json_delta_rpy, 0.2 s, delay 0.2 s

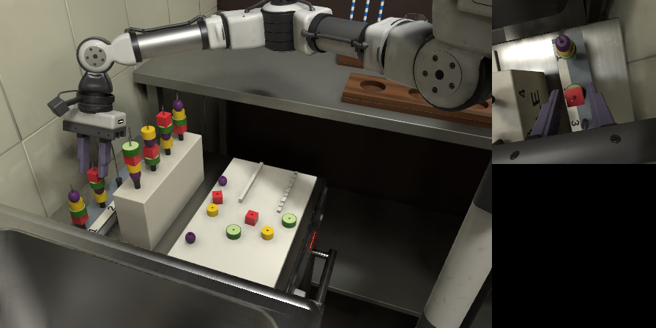R 760 331 134, -17 32 -93, 89 46 0, 33. Base. Camera 54 607 664, 57 -57 -59, -70 -71 1

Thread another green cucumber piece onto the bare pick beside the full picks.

{"arm": {"position": {"x": -4.5, "y": -3.5, "z": 45.7}, "grip": 0.37}}
